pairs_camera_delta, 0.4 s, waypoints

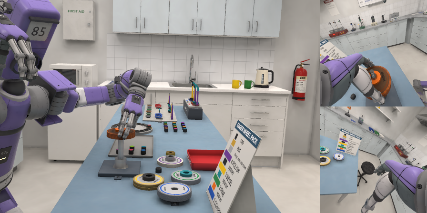R -336 -77 777, -3 99 17, 88 11 -47, 96, tips 15 -12 123, 21 106 124, 4 106 125, -13 107 122. L -136 86 1175, -35 93 7, -20 -15 97, 93, tips 15 6 124, 24 -102 125, 7 -102 125, -10 -42 57. Base. Camera 427, 3 -99 -17

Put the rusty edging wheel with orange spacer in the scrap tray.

R: position x=+0 y=+0 z=+0 | L: position x=+3 y=-77 z=-13 rotation rx=-0.1 ry=+0.0 rz=+0.0 grip=-15 thumb thumb_x=+2 thumb_y=-42 thumb_z=+0 index index_x=-1 index_y=+23 index_z=+3 middle middle_x=+0 middle_y=+20 middle_z=+0 ring ring_x=+0 ring_y=-1 ring_z=-1 | base forward=+0 left=+0 turn_left=+0.0
